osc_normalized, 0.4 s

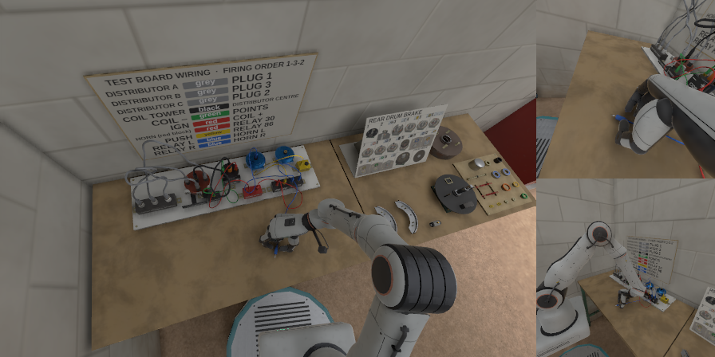R 453 87 9, -32 12 -94, 28 96 3, 9, tips 24 45 154, 25 89 157, 9 62 105, -14 57 94, -31 56 84. Base. Camera 300 244 989, 42 -14 -89, -9 -99 11

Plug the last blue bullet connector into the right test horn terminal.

[-0.001, 0.000, -0.061, -0.001, 0.005, -0.009, 0.86, 0.000, 0.000, 0.000, 0.000, 0.000, 0.000, 0.000, 0.000, 0.000, 0.000, 0.000, 0.000, 0.000, 0.000, 0.000, 0.000, 0.000, 0.000]
